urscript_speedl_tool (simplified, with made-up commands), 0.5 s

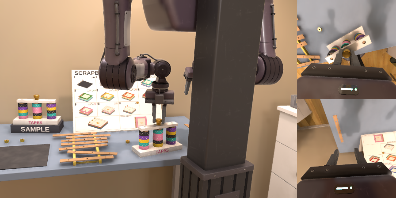R 214 264 1306, -10 91 41, -97 0 -24, 51. L 54 344 1102, 0 100 1, 100 0 -9, 25. Base. Camera 472, 1 23 97, 100 -4 0

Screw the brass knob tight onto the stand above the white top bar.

right: speedl(in_tool([0.000, 0.000, 0.000, 0.00, 0.00, 0.00]), a=5)
right: rq_move(138)
left: speedl(in_tool([0.000, 0.000, 0.000, 0.00, 0.00, 0.83]), a=5)
left: rq_move(221)
set_base([0.000, 0.000, 0.000])
